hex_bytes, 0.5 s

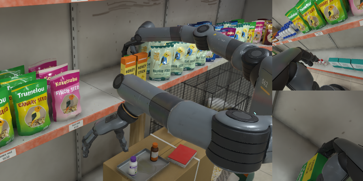R -8 506 1525, 0 100 4, -65 -3 76, 64, tips 17 5 124, 27 85 125, 6 87 125, -14 43 57. L -64 533 717, 0 100 0, 100 0 4, 96, tips 17 13 122, 29 -106 123, 6 -107 125, -18 -107 121. Camera 1513, 2 42 91, 100 -5 0

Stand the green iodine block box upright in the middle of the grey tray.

84463B72C81F7A875D7B7800800800800800800800800800800800800800800800800800800000800800800800800800800800800800800800
